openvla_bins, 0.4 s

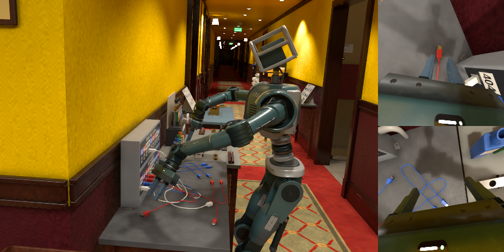R 0 71 2069, -37 90 22, 9 -20 98, 110. L -144 280 1421, -50 85 -18, -72 -30 62, 29. Base. Camera 645, 4 -98 -20

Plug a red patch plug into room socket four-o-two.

128 128 128 128 128 128 255 128 132 129 128 127 128 67 128 128 128
